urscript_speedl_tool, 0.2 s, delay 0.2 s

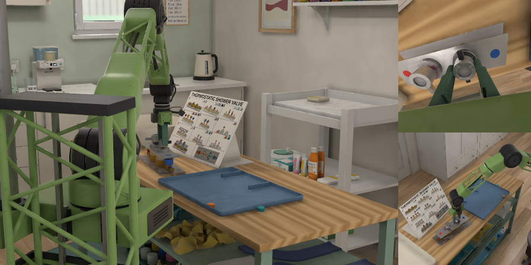R -150 528 2348, 0 100 0, 37 0 -93, 41. Base. Camera 628, 0 20 98, 100 0 0

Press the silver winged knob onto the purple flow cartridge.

speedl(in_tool([0.000, 0.000, 0.067, 0.00, 0.00, 0.00]), a=5)
rq_move(177)
set_base([0.000, 0.000, 0.00])
